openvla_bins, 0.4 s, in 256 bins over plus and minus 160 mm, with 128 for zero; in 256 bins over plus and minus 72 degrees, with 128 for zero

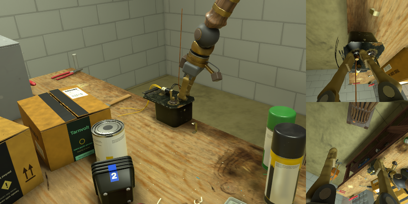R 372 -374 967, 6 90 42, -37 41 -83, 100. L 104 -29 925, -25 79 56, -48 40 -78, 15. Camera 468, -6 -91 -42

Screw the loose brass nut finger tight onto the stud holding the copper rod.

128 128 128 128 128 128 255 127 129 126 130 160 142 18
